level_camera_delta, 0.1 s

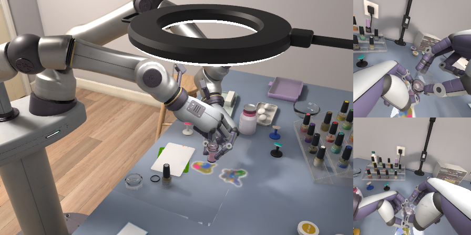R 99 505 721, 24 90 36, 84 -1 -54, 33, tips 17 29 137, 25 78 138, 6 78 138, -11 28 71. L 105 573 724, -44 62 -65, -88 -16 44, 0, tips 17 -33 136, 24 -68 137, 5 -32 79, -11 -28 70. Camera 641, 0 53 85, 100 0 0

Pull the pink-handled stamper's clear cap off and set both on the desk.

R500495500500500500485t502528490i499485496m500483493r500500501 L500500500t506470489i498528487m500500500r500500500
